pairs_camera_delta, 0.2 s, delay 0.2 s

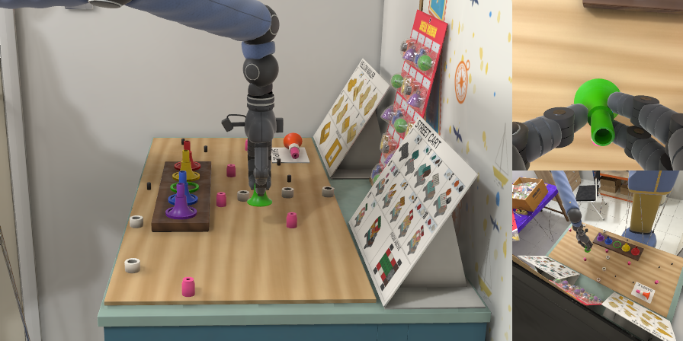R 9 29 1764, 0 94 34, -4 -34 94, 15, tips 0 -20 176, 15 19 178, -15 17 178. Base. Camera 695, 1 -95 -31

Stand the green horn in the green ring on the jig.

position x=-67 y=-37 z=+64 rotation rx=+0.3 ry=-0.3 rz=+0.5 grip=-15 thumb thumb_x=+0 thumb_y=+10 thumb_z=-4 index index_x=+0 index_y=-7 index_z=-2 middle middle_x=+0 middle_y=-8 middle_z=-3 | base forward=+0 left=+0 turn_left=+0.0
